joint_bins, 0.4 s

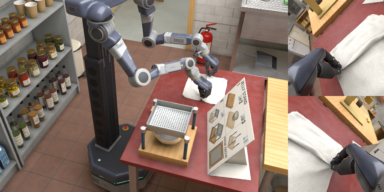R joints -9 42 -62 58 6 -60 56, 532 103 32, 0 -1 -100, 98 21 -1, 0, tips 14 37 126, 24 47 125, 6 49 126, -10 41 63, -21 39 57. L joints 71 14 -59 87 17 -58 -9, 495 323 31, 0 0 -100, -100 -7 0, 0, tips 15 -37 126, 24 -48 125, 6 -49 127, -10 -41 66, -21 -39 60. Torso joints 730. Base. Camera 916 -1296 1205, -37 67 -64, 88 48 0

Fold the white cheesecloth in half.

131 132 124 136 133 120 128 0 128 128 128 128 128 128 128 128 128 128 128 125 128 129 126 126 131 129 135 128 119 132 0 128 122 126 127 131 127 128 130 127 128 128 124 128 128 126 128 128 128 128
